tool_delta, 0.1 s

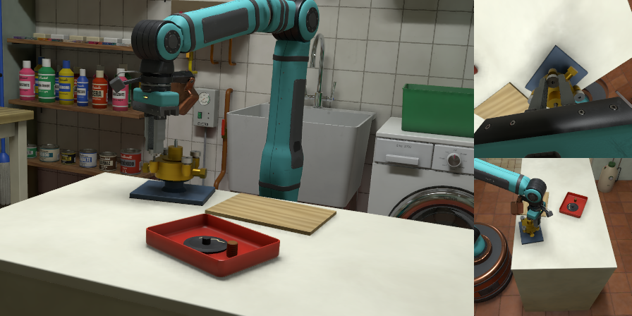R -165 237 1203, 0 100 0, -65 0 76, 21. Camera 351, 1 21 98, 100 -6 0

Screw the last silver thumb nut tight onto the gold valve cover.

R500500510500500500479
